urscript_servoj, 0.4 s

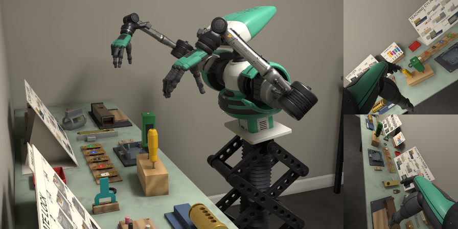R joints 133 71 -92 88 118 -86 -27, 495 -330 298, 2 0 -100, 64 77 1, 96, tips 15 -12 123, 24 105 124, 6 106 125, -10 40 66, -21 39 61. L joints 98 83 -44 109 88 -98 24, 440 391 303, 0 0 -100, -100 0 0, 96, tips 15 12 123, 21 -106 124, 4 -106 125, -13 -107 122, -28 -104 102. Torso joints 202. Base. Camera 844 1605 577, -28 -92 -26, -96 29 -1
servoj([2.3291, 1.2400, -1.6088, 1.5309, 2.0623, -1.5041, -0.4669]) # right
rq_move(0) # right
set_thumb([0.015, -0.012, 0.123]) # right
set_index([0.024, 0.105, 0.124]) # right
set_middle([0.006, 0.106, 0.125]) # right
set_ring([-0.010, 0.040, 0.066]) # right
set_little([-0.021, 0.039, 0.061]) # right
servoj([1.7163, 1.4415, -0.7741, 1.8953, 1.5327, -1.7133, 0.4195]) # left
rq_move(0) # left
set_thumb([0.015, 0.012, 0.123]) # left
set_index([0.021, -0.106, 0.124]) # left
set_middle([0.004, -0.106, 0.125]) # left
set_ring([-0.013, -0.107, 0.122]) # left
set_little([-0.028, -0.104, 0.102]) # left
set_torso([0.202])
set_base([0.000, 0.000, 0.0000])

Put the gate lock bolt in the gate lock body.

servoj([2.3284, 1.2382, -1.6093, 1.5281, 2.0626, -1.5044, -0.4676]) # right
set_index([0.023, 0.106, 0.124]) # right
set_ring([-0.010, 0.041, 0.066]) # right
set_little([-0.021, 0.039, 0.060]) # right
servoj([1.7162, 1.4394, -0.7747, 1.8937, 1.5315, -1.7142, 0.4189]) # left
set_base([0.051, -0.041, 0.0165])
